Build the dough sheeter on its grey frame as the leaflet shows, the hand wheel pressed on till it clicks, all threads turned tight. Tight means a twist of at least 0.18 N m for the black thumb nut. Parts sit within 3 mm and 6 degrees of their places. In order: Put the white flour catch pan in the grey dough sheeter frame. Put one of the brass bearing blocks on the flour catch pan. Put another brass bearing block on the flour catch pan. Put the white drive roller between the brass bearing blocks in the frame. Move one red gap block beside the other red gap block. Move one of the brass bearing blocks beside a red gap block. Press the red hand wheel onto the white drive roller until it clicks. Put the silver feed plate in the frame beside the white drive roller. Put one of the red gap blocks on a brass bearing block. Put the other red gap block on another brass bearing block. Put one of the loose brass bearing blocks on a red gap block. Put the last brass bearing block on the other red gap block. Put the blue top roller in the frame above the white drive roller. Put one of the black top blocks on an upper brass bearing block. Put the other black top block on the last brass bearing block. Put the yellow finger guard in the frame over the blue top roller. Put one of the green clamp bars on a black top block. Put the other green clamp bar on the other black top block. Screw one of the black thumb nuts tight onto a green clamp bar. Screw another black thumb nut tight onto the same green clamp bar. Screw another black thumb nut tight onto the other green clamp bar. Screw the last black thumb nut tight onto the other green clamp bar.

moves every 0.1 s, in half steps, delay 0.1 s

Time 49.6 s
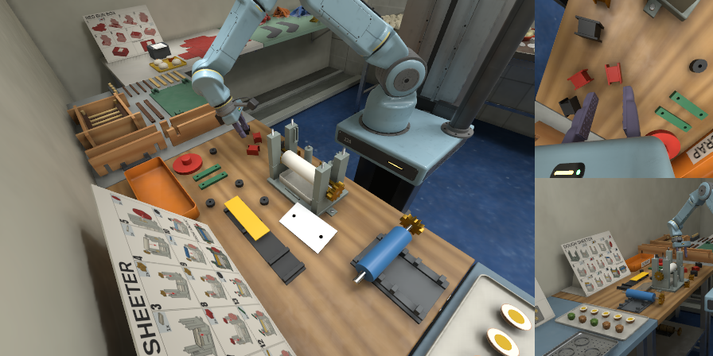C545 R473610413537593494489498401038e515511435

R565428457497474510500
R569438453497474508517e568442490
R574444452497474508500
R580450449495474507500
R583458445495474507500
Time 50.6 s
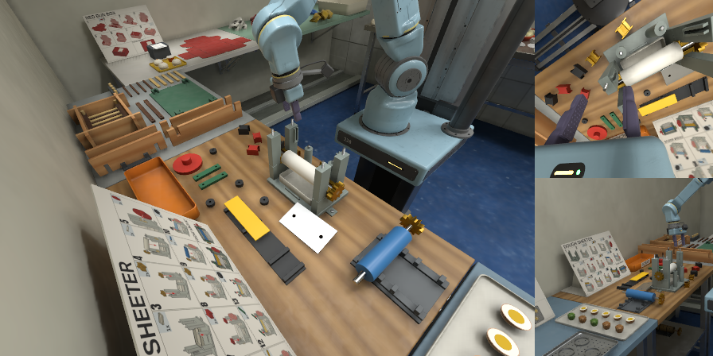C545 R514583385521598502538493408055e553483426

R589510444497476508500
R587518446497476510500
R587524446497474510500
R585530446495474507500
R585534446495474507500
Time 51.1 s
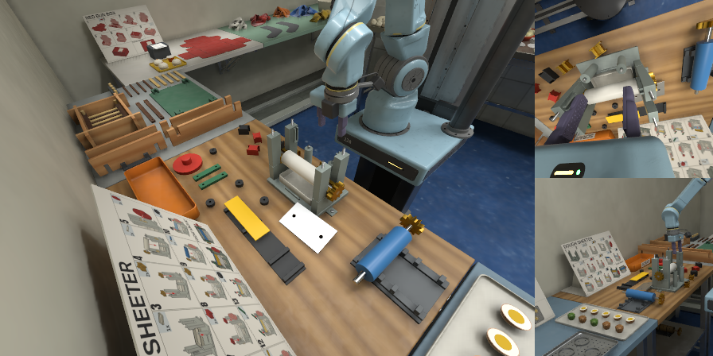C545 R539586369512599503560495420055e564480419

R582538447497474510500e494510457
R580542447497476510500e494514447
R578544447495476507500
R582546447495476507500
R571538456497484506500
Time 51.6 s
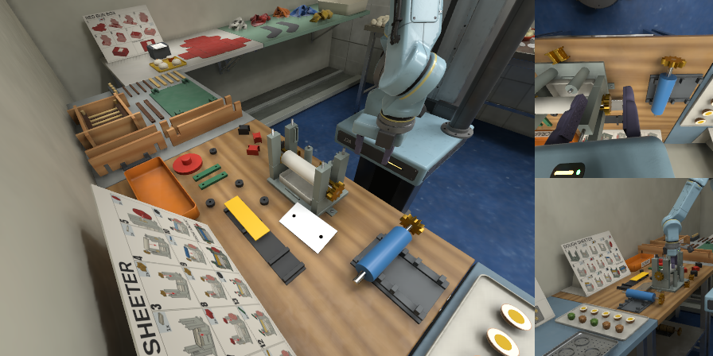C545 R562597353504600501578498437055e563483405

R558526464497490504500
R538514475
R516504490
R504500499500500500500
R500500500
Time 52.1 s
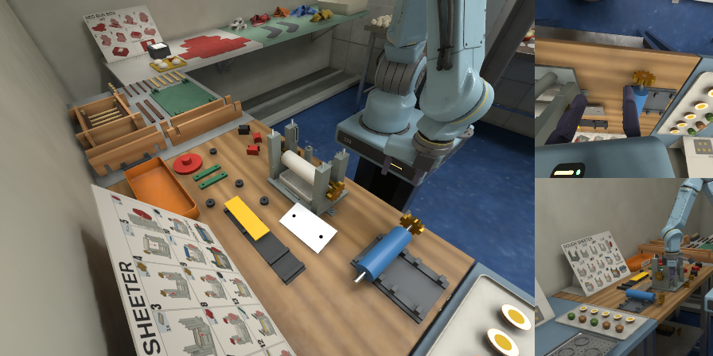C545 R576604345501600499583499444055e567486393

hold
hold
hold
B500494500
B500482500
B500468500
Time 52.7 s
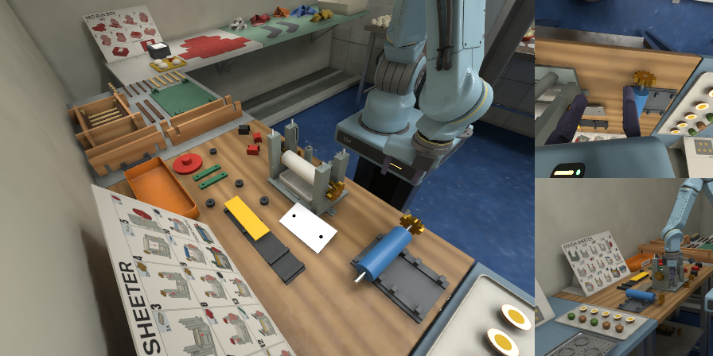C545 R575604346500600499583499444055e566486393

B500456500
B500448500
B500443500
B499440500
B499443500
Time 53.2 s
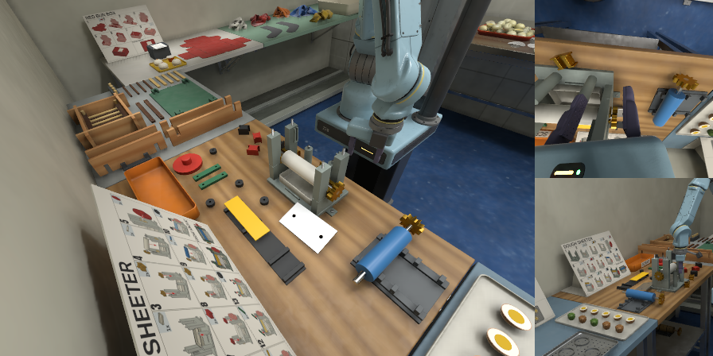C545 R558604367501600499583499444055e551486413

B501448499
B501455499
B499465500
B499478500
B500490500
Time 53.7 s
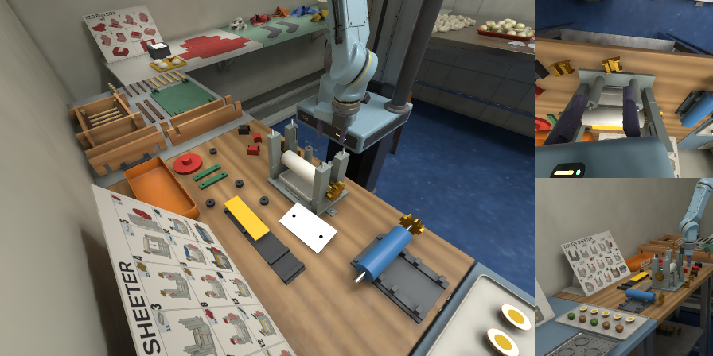C545 R542604387501600499583499444055e534486434

hold
hold
hold
hold
hold
E501500
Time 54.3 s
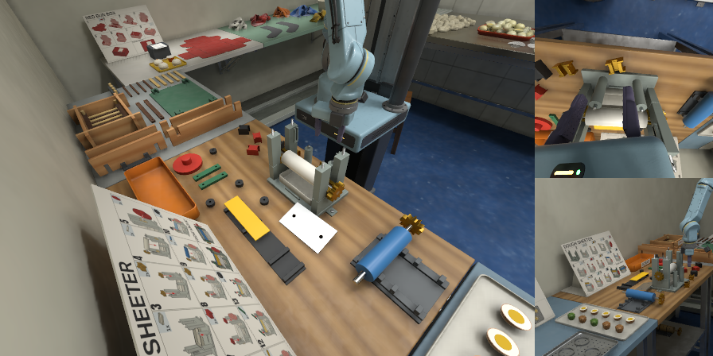C545 R542604388500600499583499444055e533486436

E516500
E544500
E578500
E604500
E615500
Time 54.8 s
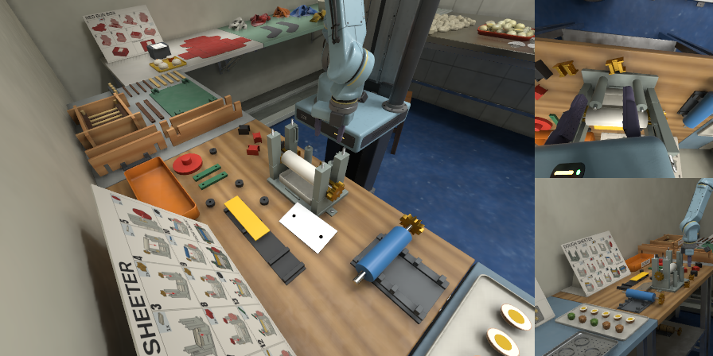C545 R542604388500600499583499444055e533486436

E607500
E581500
hold
hold
hold
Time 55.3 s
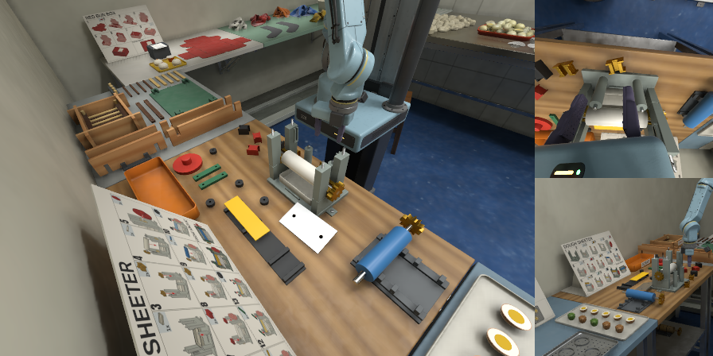C545 R542604388500600499583499444055e533486436

hold
hold
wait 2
R500520500
R500544500
R500566497
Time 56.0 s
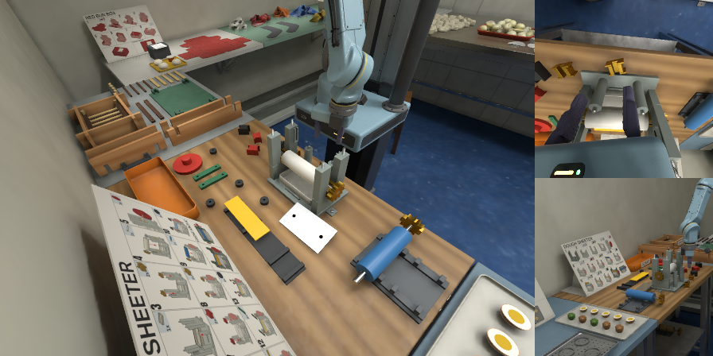C545 R542607388501600499583499444055e533487435

R501576499
R500568500
R500548500
R501524501
R500506500
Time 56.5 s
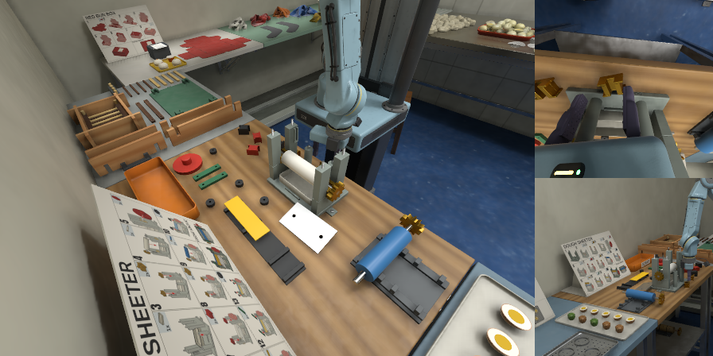C545 R542624388501600499583499444055e533496419

R499500501
hold
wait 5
R501500499
hold
hold
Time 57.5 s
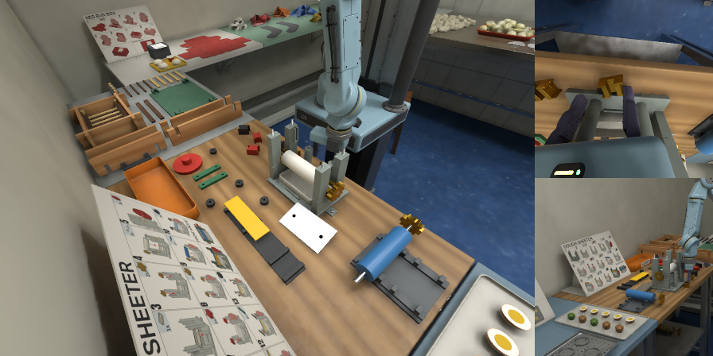C545 R542624388500600499583499444055e533497418

hold
R500512500
R500524500
R500530500
R500530500
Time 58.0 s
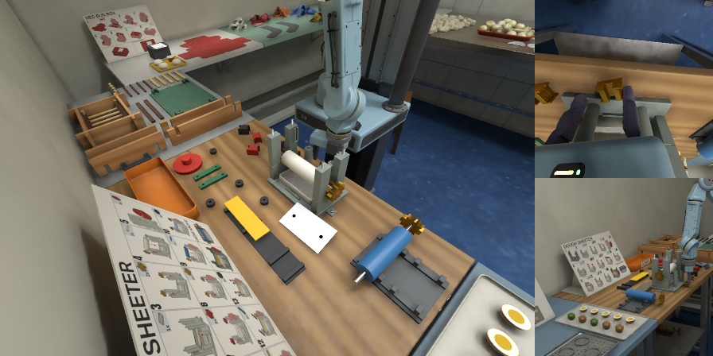C545 R542628388501600499583499444055e534498416

R499524501
R497518503
R499510501
hold
hold
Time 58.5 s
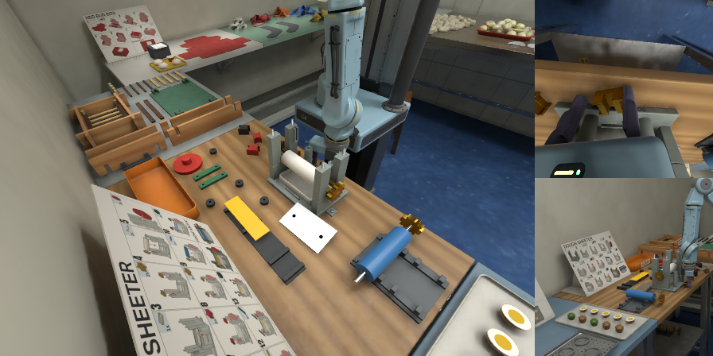C545 R542633388500600499583499444055e536502410

R499500499500500500460
R499500499500500500460
R500500500500500500460
R501500501500500500460
R500500500500500500490
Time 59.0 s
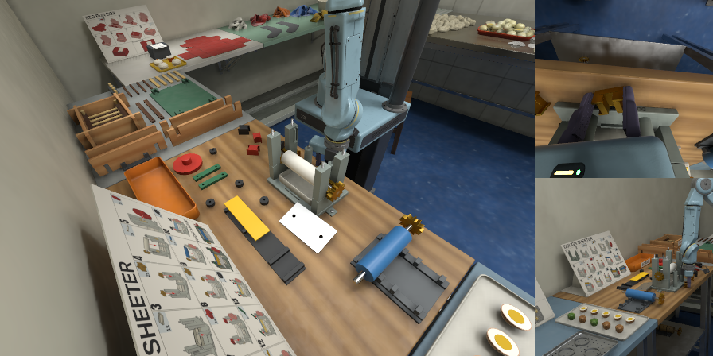C545 R542633388500600499583499444042e536502410

R500500500500500500490
R500496500500500500490
R499474501
R499448501
R496420501
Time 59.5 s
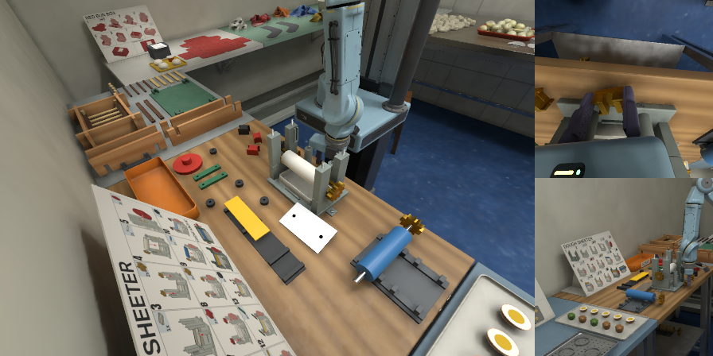C545 R541629388500600499583499444041e535501412

R493402501
R486392502
R480392505
R470394506e504456596
R461400508e512464587
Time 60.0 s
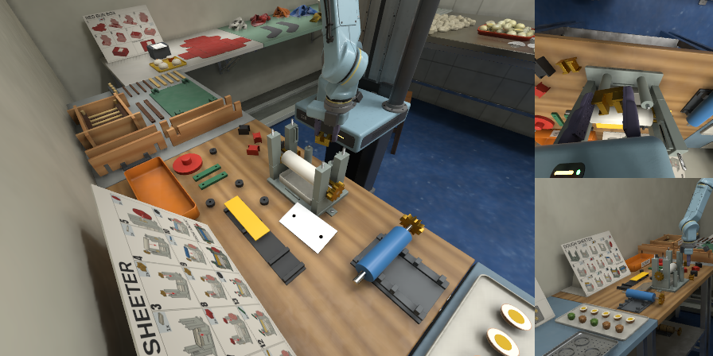C545 R537598389500600499583499444041e532484442

R450406510
R437412514
R421434518
R407456520
R398482522
